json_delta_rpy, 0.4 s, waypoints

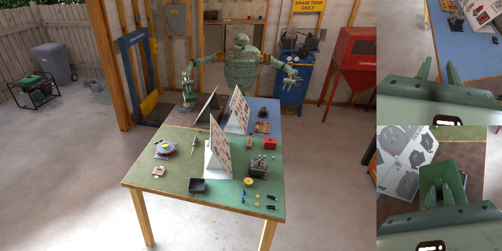R 557 -482 152, 74 31 -60, 38 -92 0, 17. L 324 465 129, 76 -28 -58, -35 -94 0, 38. Base. Camera 2567 91 1150, -79 -24 -56, -26 97 -5

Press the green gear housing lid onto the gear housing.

{"right": {"position": {"x": 43.4, "y": -2.7, "z": -10.8}, "rotation": {"roll": 0.1, "pitch": -0.2, "yaw": -24.7}, "grip": 0.06}, "left": {"position": {"x": -0.1, "y": 0.2, "z": -0.3}}, "base": {"forward": 0.0, "left": 0.2, "turn_left": 0.0}}
